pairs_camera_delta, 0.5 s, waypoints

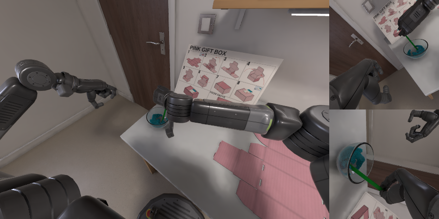R 16 -57 525, 37 -20 91, -91 -26 32, 0, tips 15 40 123, 22 51 125, 7 50 125, -10 43 56, -22 42 51. L -252 -33 490, 11 63 77, -62 65 -45, 22, tips 16 -21 107, 16 -73 108, 6 -44 74, -10 -40 66, -22 -39 59. Base. Head 24 38. Camera 1271, -6 -69 -73

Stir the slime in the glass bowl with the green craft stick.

R: position x=-4 y=-6 z=+5 rotation rx=+0.1 ry=+0.0 rz=-0.1 grip=+1 thumb thumb_x=+2 thumb_y=+26 thumb_z=-13 index index_x=-2 index_y=-13 index_z=-5 middle middle_x=-2 middle_y=-14 middle_z=-9 ring ring_x=+0 ring_y=+0 ring_z=+0 little little_x=+1 little_y=-2 little_z=+2 | L: position x=+0 y=+0 z=+0 grip=-1 thumb thumb_x=+0 thumb_y=+0 thumb_z=+0 index index_x=+0 index_y=+0 index_z=+0 middle middle_x=+0 middle_y=+0 middle_z=+0 ring ring_x=+0 ring_y=+0 ring_z=-1 little little_x=+0 little_y=+0 little_z=+0 | base forward=+0 left=+0 turn_left=+0.0 | head pan=-0.1 tilt=+0.0
